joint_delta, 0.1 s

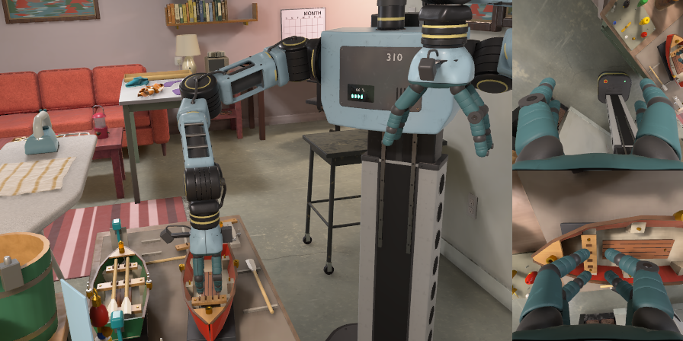R joints 75 37 -102 77 -98 67 6, 527 -209 114, 1 0 -100, -80 -60 0, 20, tips 19 -18 131, 19 18 131, -19 18 131, -19 -17 131. L joints 126 41 -111 84 -64 97 -51, 509 227 469, 0 0 -100, 0 -100 0, 112, tips 19 66 131, 19 -66 131, -19 -66 131, -19 66 131. Torso joints 698. Base. Camera 1258 401 678, -79 -52 -32, -54 84 -4

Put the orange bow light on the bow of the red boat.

R514620485664466501539499t500500500i500500501m500499500r500499500 L500500500501500500501500 B500500500
